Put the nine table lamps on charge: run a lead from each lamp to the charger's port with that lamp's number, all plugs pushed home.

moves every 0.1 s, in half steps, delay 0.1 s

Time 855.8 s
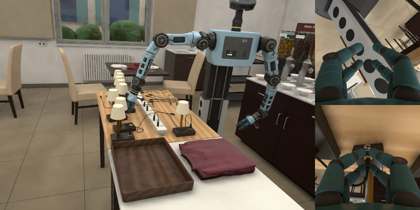C521 R457652611465593493535506406004t518490631i519510631m481511631r481490631e508531623 L686699675423563499457447427017t519517631i519483631m481484631r481517631e723589663

R491492495501498496500e505500478 Le500502500
R491494495503500492500e508506467 Le500502500
R498502498506500489500
R504508501506500487500
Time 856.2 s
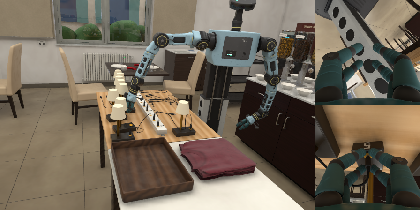C521 R455650610466594493536506407004t518490631i519510631m481511631r481490631e509531619 L686699675423563499457447427017t519517631i519483631m481484631r481517631e723589663

hold
R503502504
hold
hold
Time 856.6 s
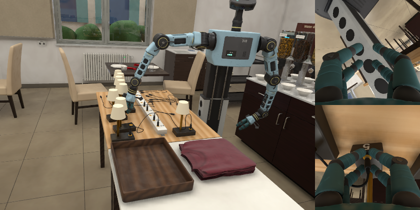C521 R456652610471596495536506407004t518490631i519510631m481511631r481490631e509532618 L686699675423563499457447427017t519517631i519483631m481484631r481517631e723589663

hold
hold
hold
hold
hold
